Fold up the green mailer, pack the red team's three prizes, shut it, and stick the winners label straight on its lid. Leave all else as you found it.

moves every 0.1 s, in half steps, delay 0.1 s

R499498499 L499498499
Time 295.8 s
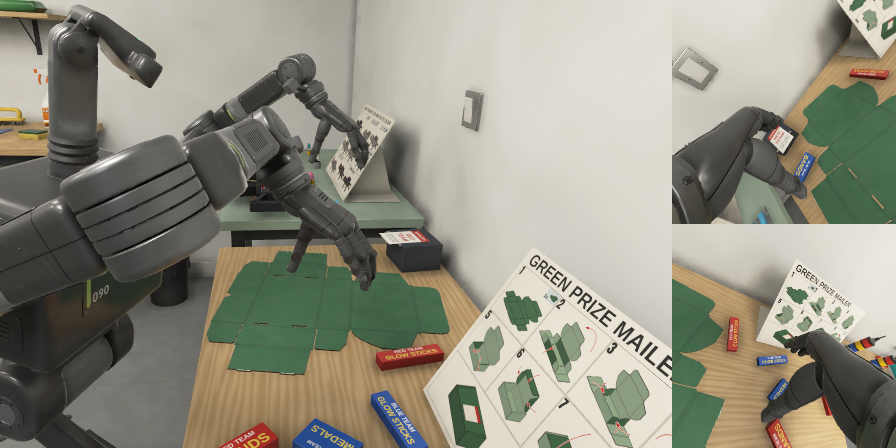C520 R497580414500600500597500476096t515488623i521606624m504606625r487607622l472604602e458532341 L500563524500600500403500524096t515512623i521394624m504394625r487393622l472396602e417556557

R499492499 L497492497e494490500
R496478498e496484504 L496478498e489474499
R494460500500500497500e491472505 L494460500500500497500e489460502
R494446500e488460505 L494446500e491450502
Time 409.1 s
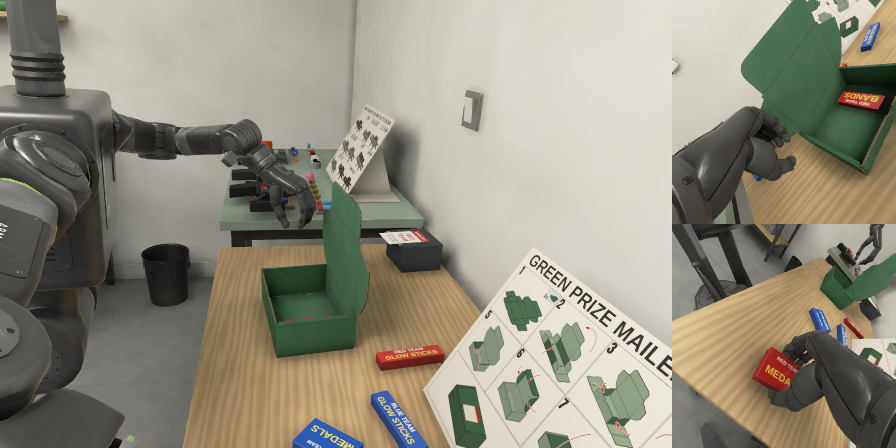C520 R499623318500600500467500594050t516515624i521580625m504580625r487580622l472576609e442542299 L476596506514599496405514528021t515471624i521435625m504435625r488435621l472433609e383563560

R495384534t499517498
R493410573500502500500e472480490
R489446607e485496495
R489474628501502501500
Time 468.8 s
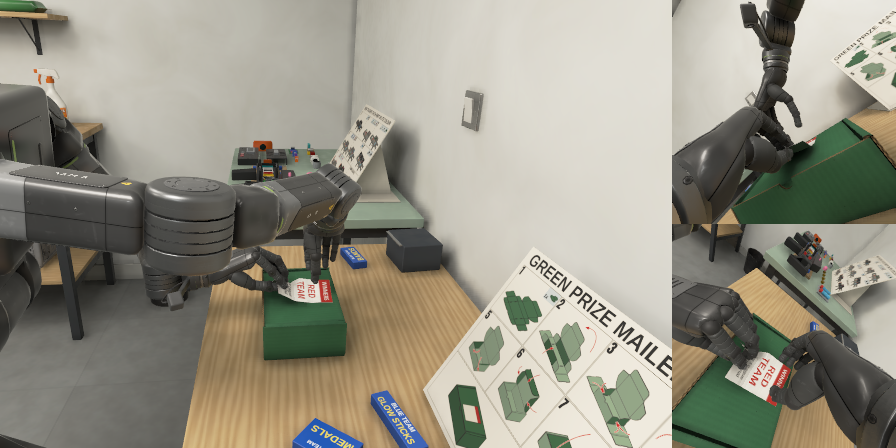C520 R490605465499600500485500599040t515519624i521574625m504574625r487575622l472577609e457548376 L473611460581557517444582489000t515459623i522450625m503446626r488453621l473451609e383608519

Lm501510495r500502499
hold
L501506504499496501500
L501506501499492501500
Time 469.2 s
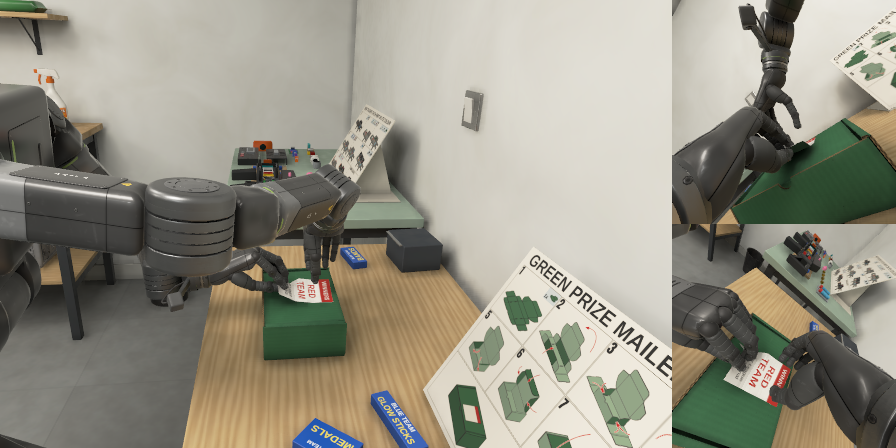C520 R490605464500600500486500599040t515519624i521574625m504574625r487575622l472577609e457548375 L473612460581557517444582489000t515459624i522450625m503446625r488454620l473451609e383608519

R499498501 L500500494499492501500
L500498492500492500500m501506497r501503499
hold
L497498497
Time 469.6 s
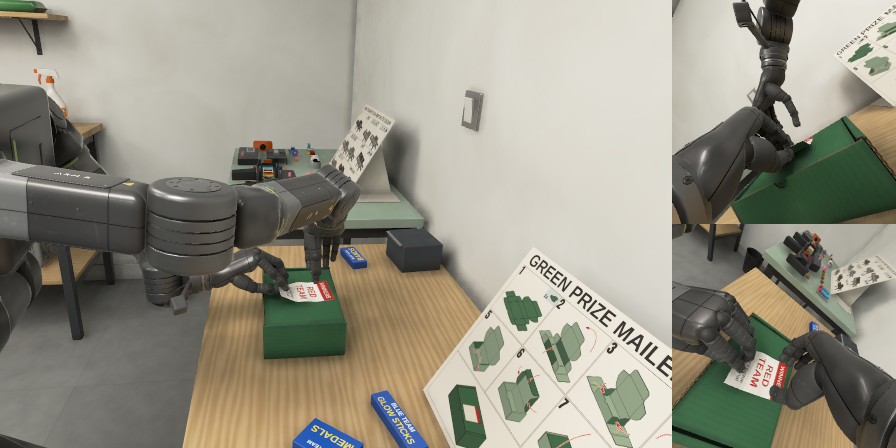C520 R490605465500600500486500599040t515519624i521574625m504574625r487575622l472577609e457548375 L474612459579557522445582486000t515460624i522450625m504448625r487453621l473451609e384610515

hold
hold
Lr501504498
hold
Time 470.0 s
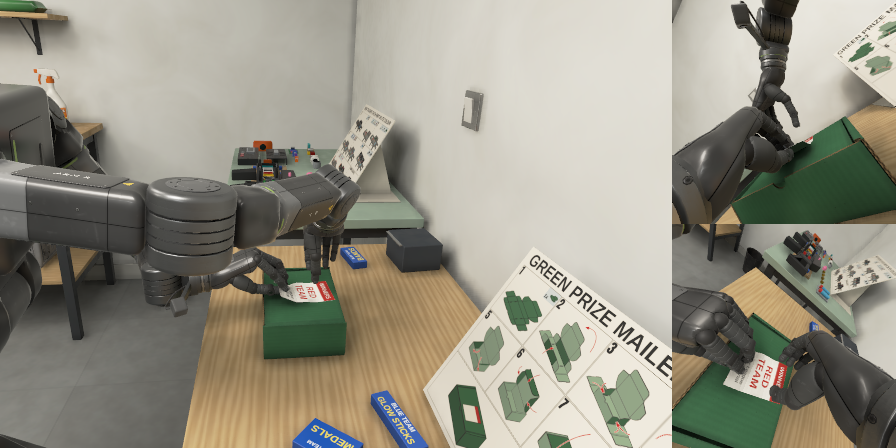C520 R490605465500600500486500599040t515519624i521574625m504574625r487575622l472577609e457548375 L474612459579557522445582486000t515460624i522450625m504448625r488453621l473451609e384610515

hold
L499498499
hold
hold
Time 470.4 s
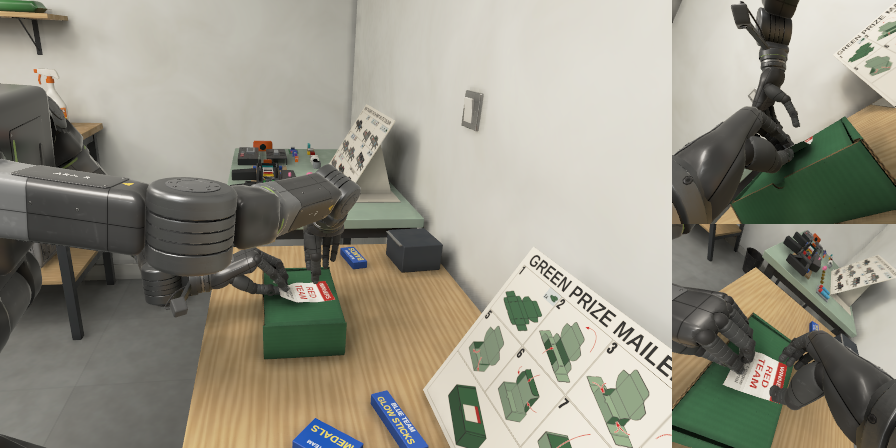C520 R490605465500600500486500599040t515519624i521574625m504574625r487575622l472577609e457548375 L474612459579557522445582486000t515460624i522450625m504448625r488454621l473451609e384610515

hold
L498500507500506500500r501505497
L498500513500510500500e498488534
L496498517500514500500
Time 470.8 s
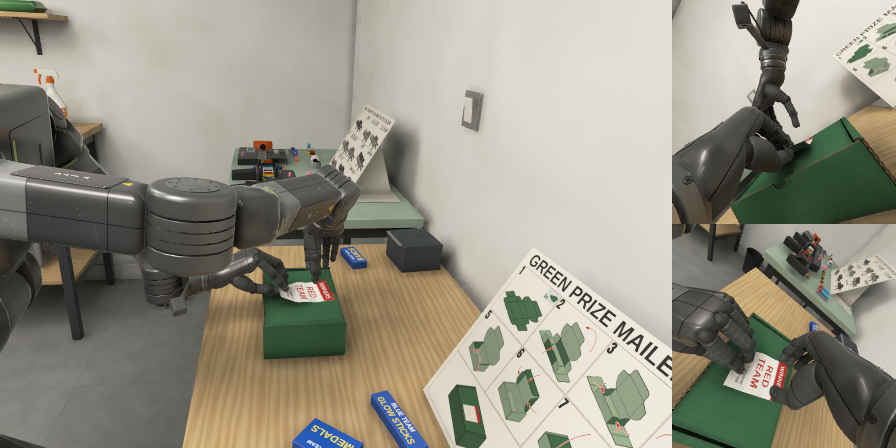C520 R490605465500600500486500599040t515519624i521574625m504574625r487575622l472577609e457548375 L474612460580557519444582488000t516460624i522450625m504448625r488454620l473451609e383609518

L496498517499514501500
L495500518499514501500
L496500517499514499500
hold
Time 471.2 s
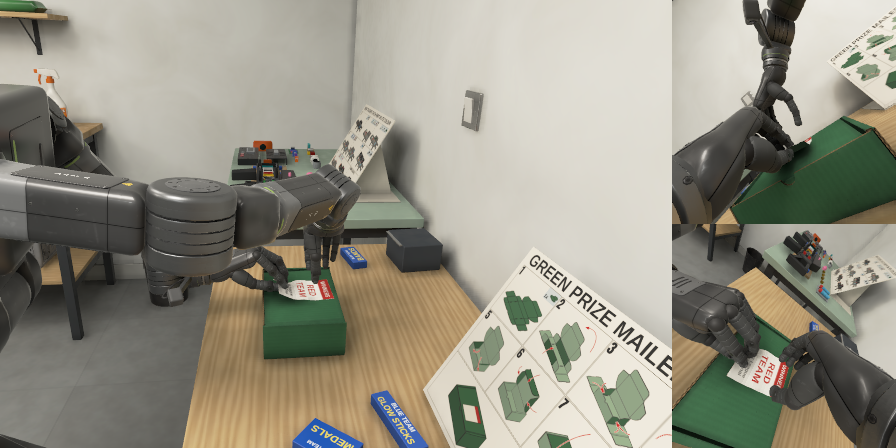C520 R490605465500600500486500599040t515519624i521574625m504574625r487575622l472577609e457548375 L473612463581557511443582493000t516460624i522450625m504448625r488455620l473451609e381606526

L498500504500504500500
Lt500484494
hold
R499500501
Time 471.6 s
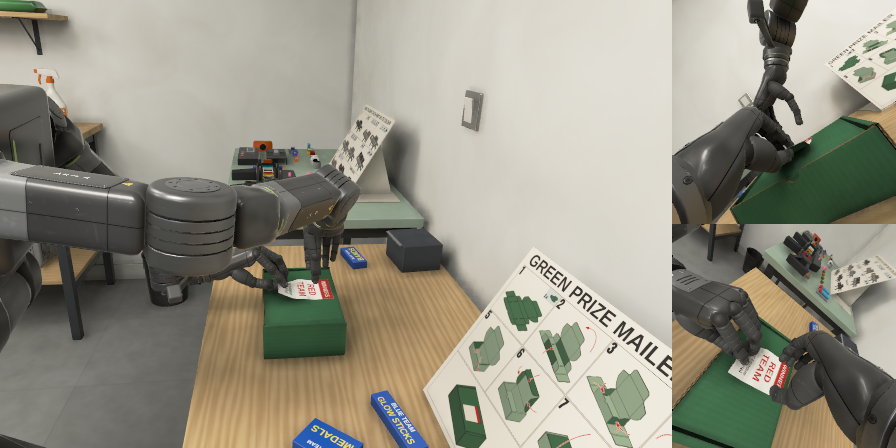C520 R490605465500600500486500599040t515519624i521574625m504574625r487575622l472577609e457548375 L473612463581557509443582494000t516460624i522450625m504449625r488455620l473451609e381605527

R496514514
R496532525
R495540521
R498538507
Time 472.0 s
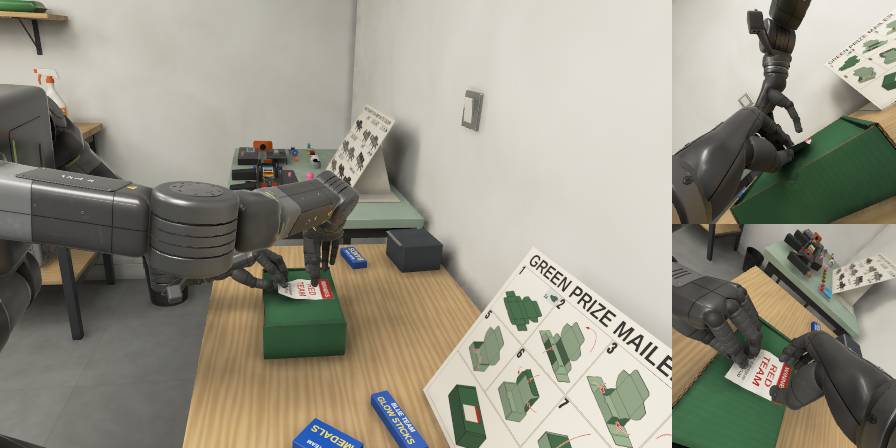C520 R489611468499600500486500599040t515519624i521574625m504574625r487575622l472577609e457552379 L473612464581557509443582494000t516460624i522450625m504449624r488455620l473451609e381605527

R497528500
R499524499
R499516499 Lt499483493m501504498
R497520497
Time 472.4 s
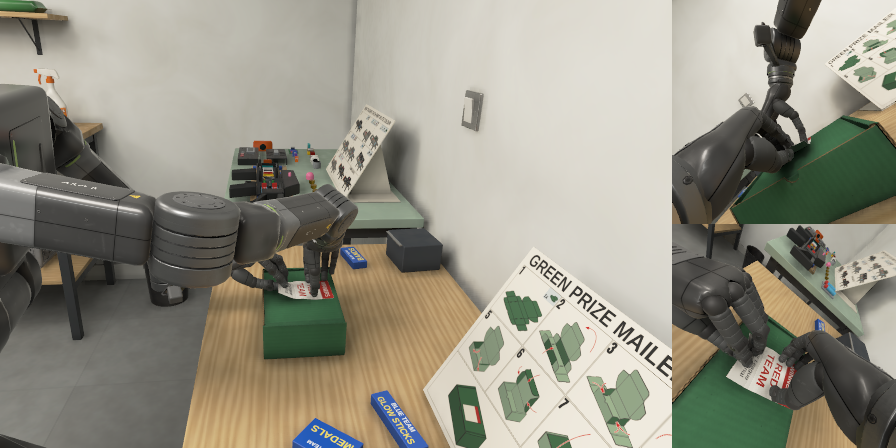C520 R490614469500600501486499599039t516519624i521573625m504574625r487575622l472577609e457554380 L473612464581557510443582494000t516460624i522450625m504449624r488455620l473451609e381605527

R497522497i500502501
Rm500501500
Rt499501501
Ri499503501 L499496499r501505497
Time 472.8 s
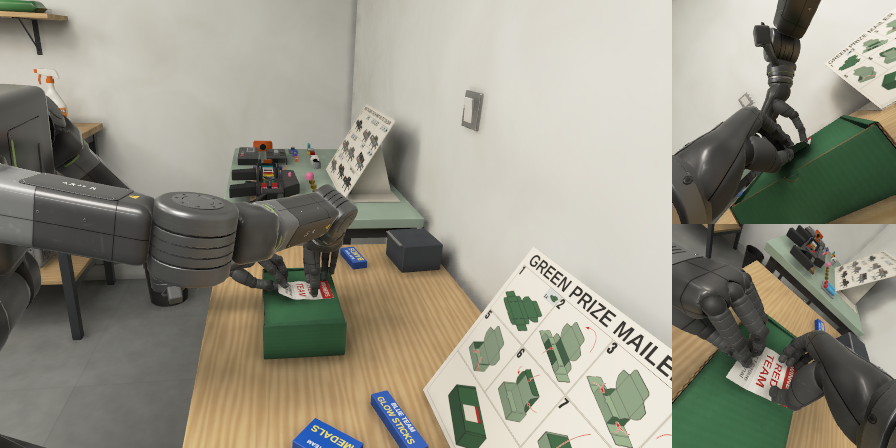C520 R490614469500600501486499599040t515519624i521572625m504574625r487575622l472577609e457554380 L473613464581557510443582494000t516460624i522450625m505449624r488454620l473451609e381605527

Ri499504501 Lt499487495i498509496m500503499r501504498
Lt500496499i499503499m500501500r501501499
Rt499501500 Lt500501500i500499500m500499500r500499500l500499500
Lt500501500i501499500m500498500r500499500l500498500
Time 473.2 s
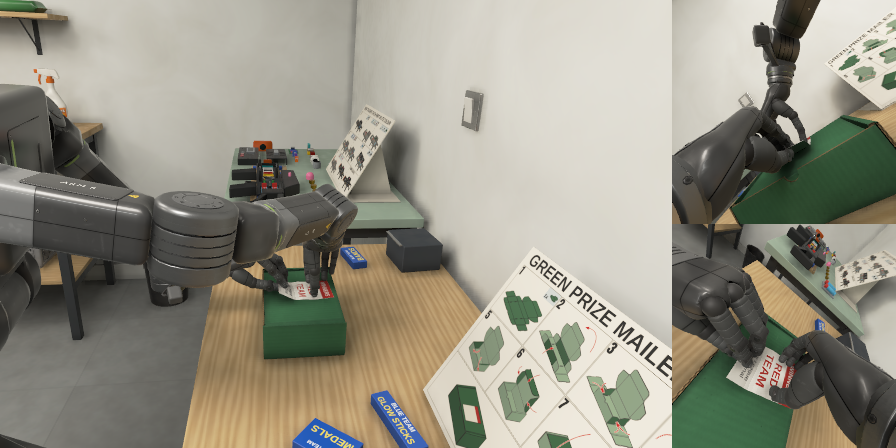C520 R489614469500600500486500599040t515519625i521573626m504575625r487575622l472577609e457554380 L473613464581557510443582494000t516462625i522449626m505449625r488453620l473451609e381605527

Ri500504500 Lt500501500i501498500m500497500r500498500l500497500
Lt500501499i500497500m500497500r500498500l500497500
Lt500504499i500492500m500494500r500493500l499495500
Lt499511499i500486501m500488501r500487501l499486500
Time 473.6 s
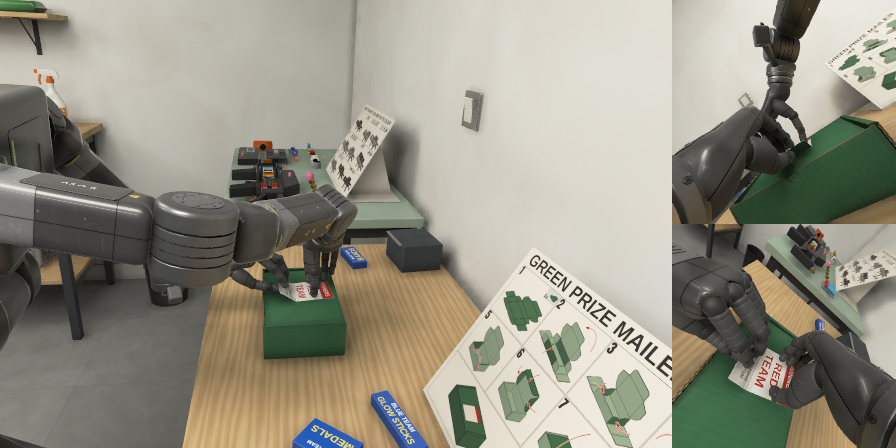C520 R489615469500600500486500599041t515519624i521576625m504575625r487575622l472577609e457554380 L473613464581557510443582494005t516466625i522446625m505445624r488450620l472447609e381605527

Rm499499501 Lt499512499i499487500m500488501r500489500
Rt498502500 Lt499511499i499492500r500487501l500490500
Ri500501500 Lt498509499m499497500l501494500
Ri501500500
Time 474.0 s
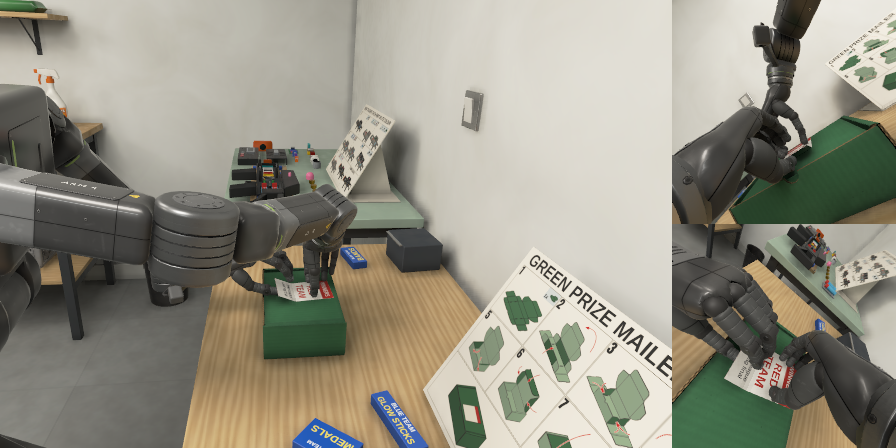C520 R489615469500600500486500599042t515518624i521577625m504574625r487575622l472577609e457554380 L474612464582557510443582494024t516473623i522434625m505434625r488437621l472434609e381605527

Ri501499500m500500501 L496498498
Ri500498500 L497494500t498507501r500499500l500499500
Rt498503500 L500490500
Rm500501501 L494492500t498506502
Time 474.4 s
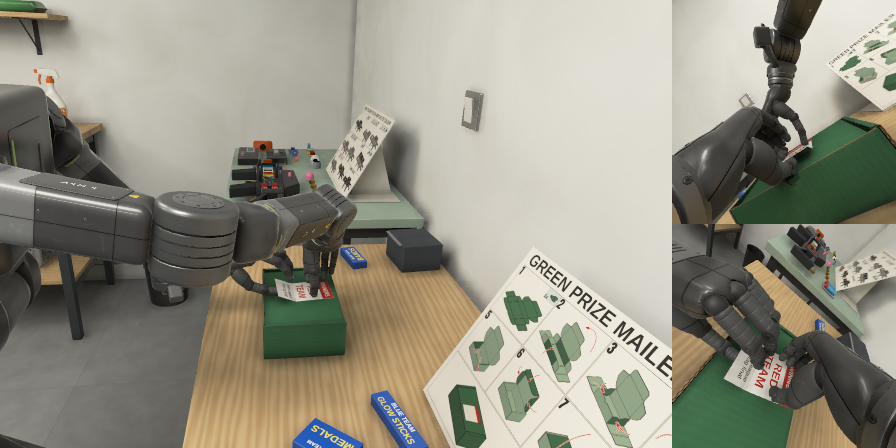C520 R489614469500600500486500599041t515518624i521575625m504574625r487575622l472577609e457554380 L474611464582557509443582494029t515478623i522433625m504434625r488433621l472431609e382605527

Ri500499500 L486496499t498503501
Rt498504500 L476498497t498501501
L468498494
L472498496t498501500
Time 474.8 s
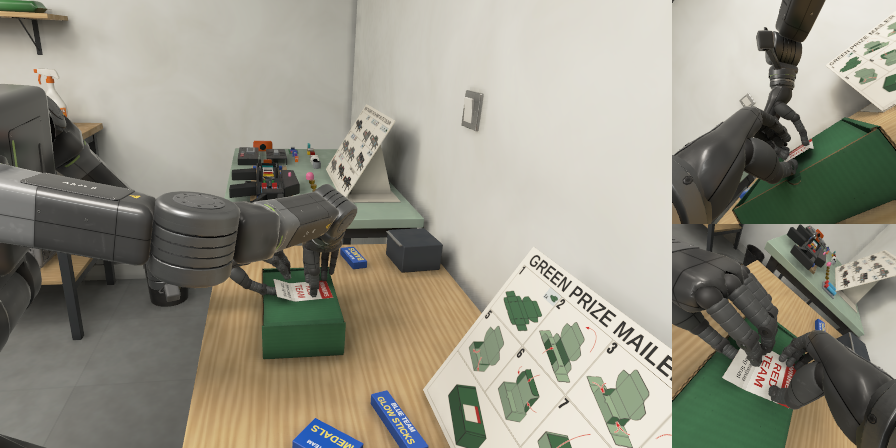C520 R489614469500600500486500599040t516519625i521574625m504574625r487575622l472577609e457554380 L470611463582557509443582494030t514479625i522433625m504434625r488433621l472431609e380606528

Lt500498500
Rt497503500m500501501 L501500501t501496500
Lt501495500
Rt496503500
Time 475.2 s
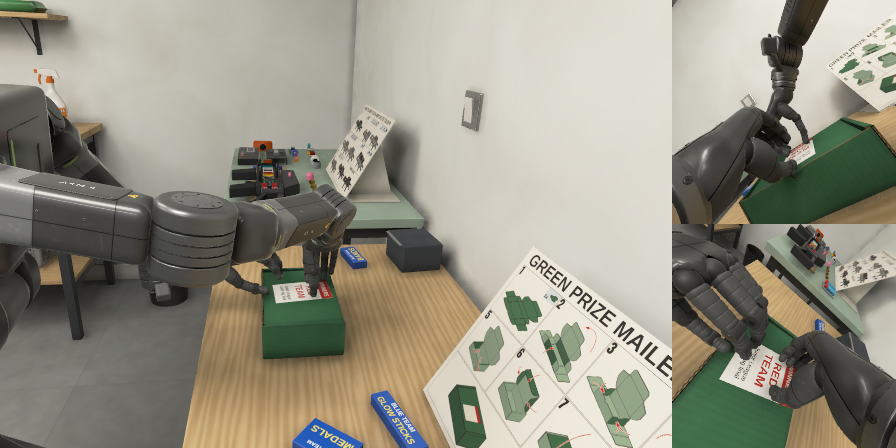C520 R489614469500600500486500599040t516519625i521574625m504574625r487575622l472577609e457554380 L468611463582557509443582494027t514476625i522433625m504434625r488433621l472431609e379606528

hold
L504500502
hold
Rt496502499
L503500500
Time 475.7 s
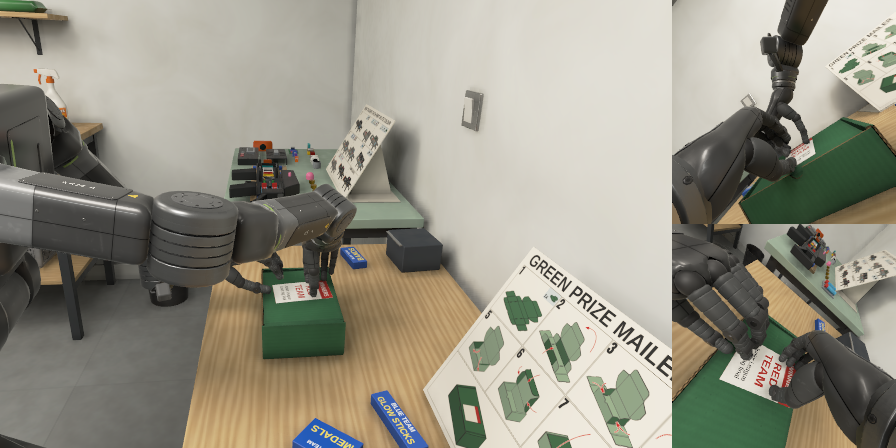C520 R489614469500600500486500599040t516519624i521574625m504574625r487575622l472577609e457554380 L469611463582557509443582494025t515474625i522433625m504434625r488433621l472431609e379606528

hold
hold
R502502496499500501500t496503500 L476486506500502503500t500505500i499495500m500494500r500495500l500495500e492492518
R506488497t496502500 L452472519500504508500t500510500i499489500m500489500r500489500l500490500e483486537
R518486500t499500500 L458462552499506517500t500515500i500484500m500484500r500485500l501487500e477464567
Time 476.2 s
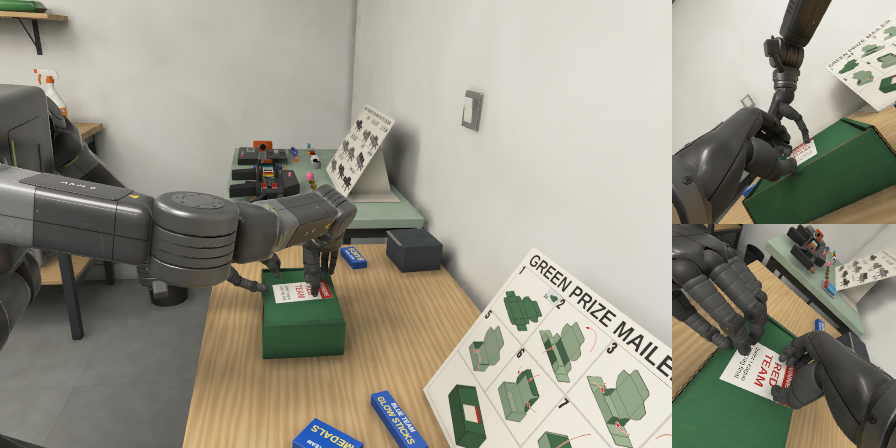C520 R490614468500600500486500599038t512522624i521574625m504575626r487575622l472577609e457554380 L464609464580559508441581495034t514478625i521429626m504429625r488428622l472426609e377605531

R527490503t502498500 L475460582500508527500t501513500i500487500m500487500r500487500l500487500e474438591
R522506504t503498500m500499499 L485458597500510530500e474416602
R508522503 L486460598498512531500e469404600
R501524499 L488460597500512533500e463392596
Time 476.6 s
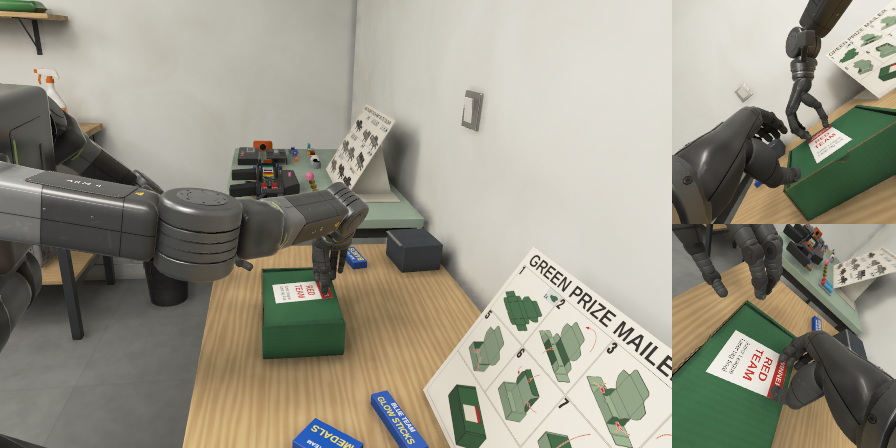C520 R494614470499600500486500599039t514519624i521574625m504574625r487575622l472577609e457555384 L460601483567574503426567499059t515490625i521416626m504416625r488415622l472414609e371589551

L488460594500512533500e455386584
R495504494t501500501 L491462592498512531500e450386570
R486490494m500501501 L493468585499510528500e449400554
R454486491m500501501e502480458 L494478554499506517500
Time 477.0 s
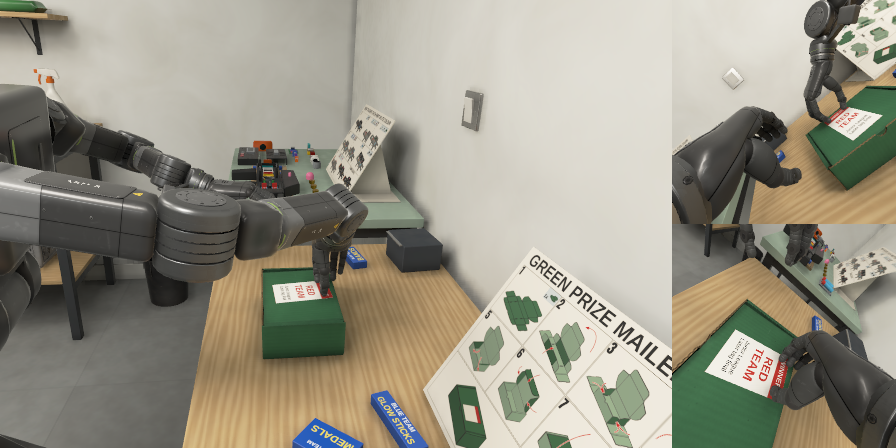C520 R493614469500600500486500599040t515519625i521574625m504574625r487575622l472577609e457554383 L457594502550587497413550506059t515491625i521416626m504416625r488415622l472413609e362566566

R426490486e501478445
R434508487
R465522491 L497498494
R490522498
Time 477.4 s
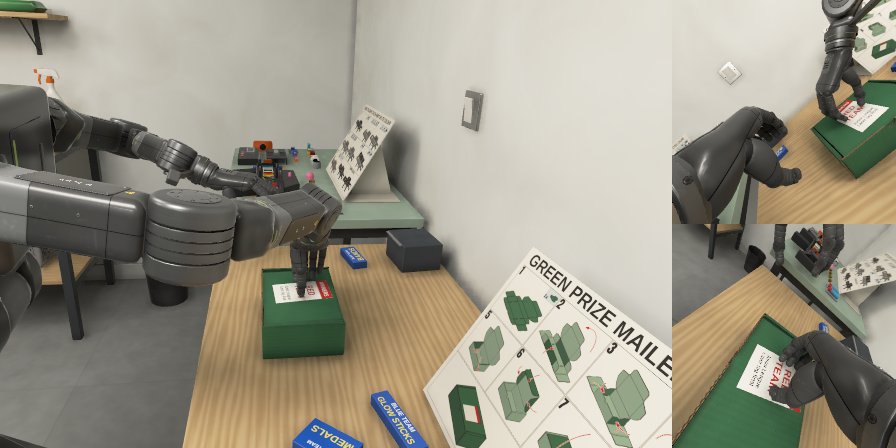C520 R482615467500600500486500599040t515519625i521574625m504574625r487575622l472577609e457552375 L456593504547588497412547507059t515491625i521416626m504416625r488415622l472413609e360563567

R496516498t500500499
R494502497t500501499
R489486494
R468484491
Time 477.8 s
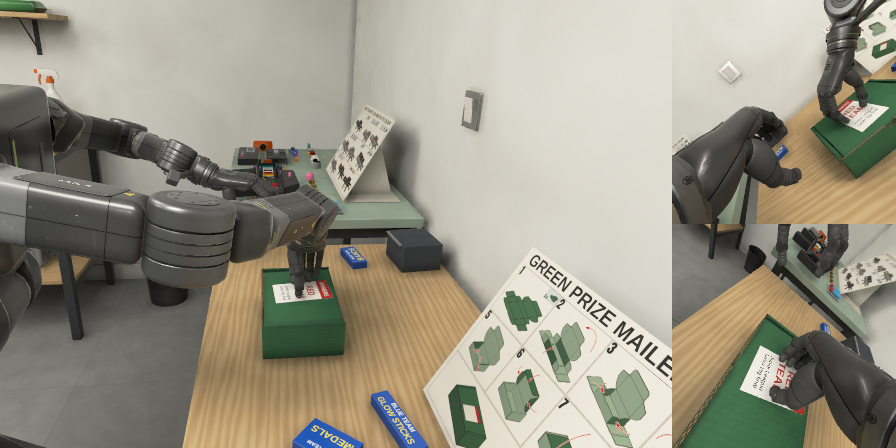C520 R481614467500600499486500599040t515519624i521574625m504574626r487575622l472577609e457552374 L457594505547588497412547506059t515491625i521416626m504416625r488415622l472413609e360564567

R448490490
R452510492
R476522495e499504496
R493524498
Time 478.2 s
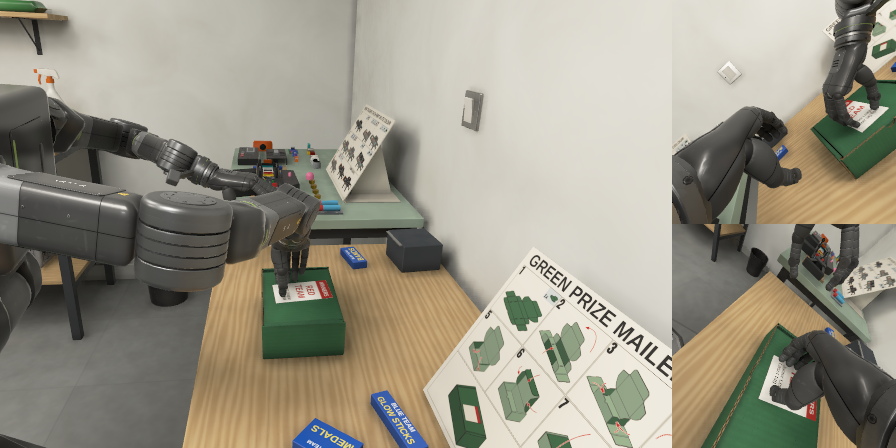C520 R473615466500600500486500599040t515519624i521574625m504574625r487575622l472577609e456551370 L457593504547588497412547506059t515491625i521416626m504416625r488415622l472413609e360563567

hold
R499492496t500500501
R498464489499502501500
R493434463503514500500
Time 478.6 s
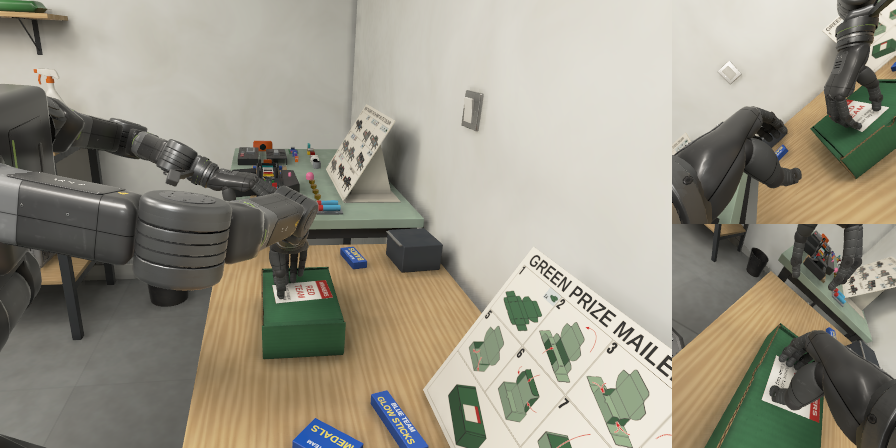C520 R473613466500600500487500599040t515519625i521574625m504575626r487575622l472577609e456549370 L457594505547588497412547506059t515491625i521416626m504416625r488415622l472413609e360564567

R487422431506528497500
R481434404509540498500e469444385
R477450391510544499500e454452377
R476460387510548499500
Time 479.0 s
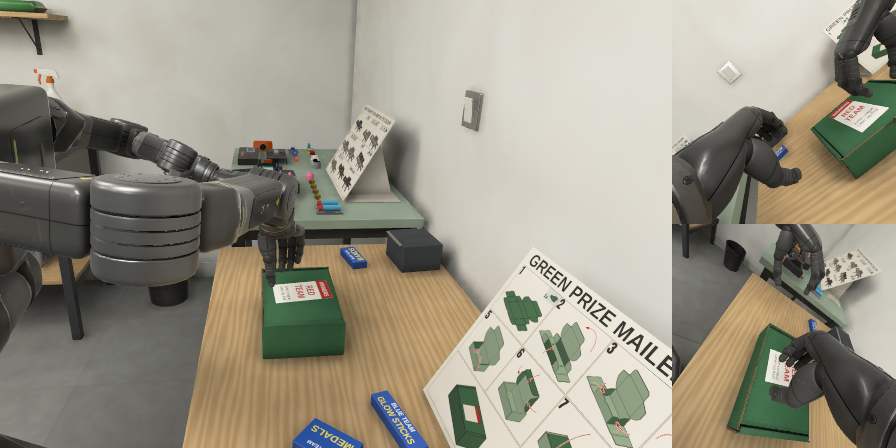C520 R470599449502600505512495599040t515519625i521574625m504575626r487575622l472577609e450539348 L457593504547588497412547506059t515491625i521416626m504416625r488415622l472413609e360563567

R475462388511548498500
R475464388511548498500
R473464390510548499500
R477464397507544499500
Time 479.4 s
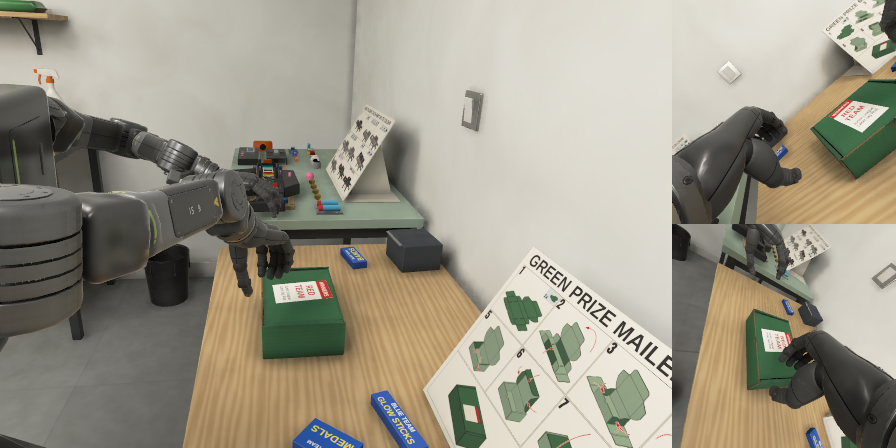C520 R465592426507599512544486589040t515519625i521574625m504575626r487575622l472577609e433537323 L457593504547588497412547506059t515491625i521416626m504416625r488415622l472413609e360563567

R479470411507538499500
R489482446504524499500
hold
hold
